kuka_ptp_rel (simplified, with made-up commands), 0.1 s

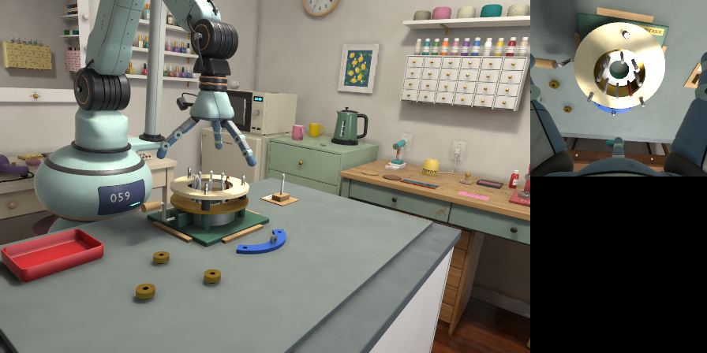R joints 0 17 109 0 48 -67, 452 -1 159, 1 0 -100, 39 92 0, 142, tips 0 -109 127, 95 55 129, -95 55 129. Torso joints 310. Base. Camera 1036 -553 334, -59 76 -25, 78 63 7

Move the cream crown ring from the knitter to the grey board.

PTP_REL {A1 0.03, A2 0.24, A3 0.32, A4 0.01, A5 -0.56, A6 -0.04}
